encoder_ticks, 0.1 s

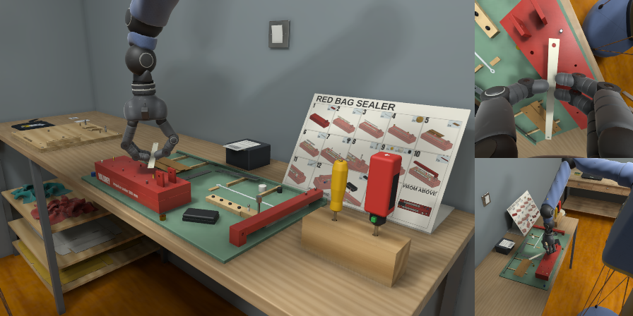R joints 92 17 -125 113 -57 -12 28, 592 -13 109, 2 0 -100, -90 43 -2, 8, tips 0 -20 159, 15 11 160, -15 11 160. Torso joints 900. Camera 260 -917 406, 54 79 -30, 82 -57 0
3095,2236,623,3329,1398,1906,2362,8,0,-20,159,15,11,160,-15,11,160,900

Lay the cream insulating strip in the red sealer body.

3105,2221,611,3344,1408,1901,2233,0,0,-15,157,15,8,159,-15,7,158,899
